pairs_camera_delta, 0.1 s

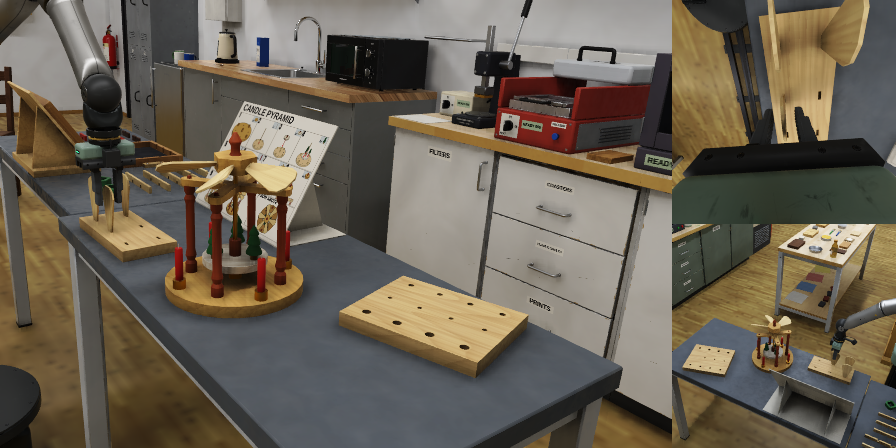R -490 -55 1357, -5 95 31, 78 -16 61, 30. Base. Camera 494, 5 -95 -31

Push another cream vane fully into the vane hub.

position x=+0 y=-1 z=+0 grip=-30
